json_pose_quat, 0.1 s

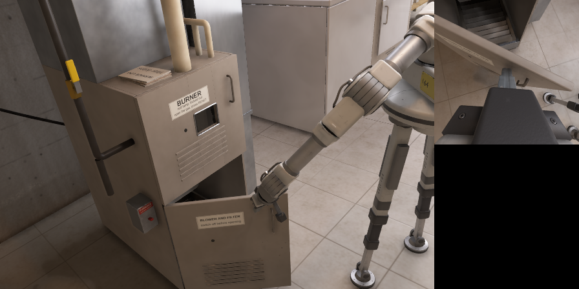R 591 50 484, 23 -53 -82, -92 -39 0, 0. Camera 620 1028 1329, 7 -86 -50, -99 0 -13
{"arm": {"position": [0.591, 0.050, 0.484], "rotation": [0.168, 0.795, -0.525, 0.253], "gripper": 0.000}}

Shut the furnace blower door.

{"arm": {"position": [0.592, 0.016, 0.484], "rotation": [0.167, 0.803, -0.507, 0.264]}}
